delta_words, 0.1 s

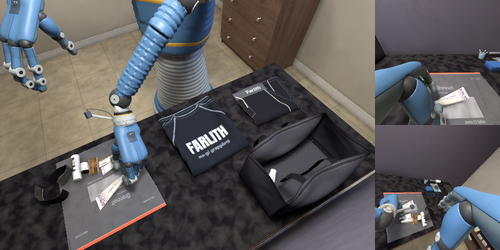R -476 448 566, 0 100 0, -31 0 -95, 154, tips 26 -17 196, 37 167 199, 7 168 200, -22 168 194. L -325 813 319, -39 86 -31, -65 -2 76, 20, tips 30 -43 176, 31 -107 178, 11 -70 119, -19 -65 106. Camera 854, -5 83 56, 100 6 0

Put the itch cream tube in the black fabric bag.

R right 0 L left 16 down 18 near 18 tipnear 1 close 1t500500500i500500500m500500500r500500500
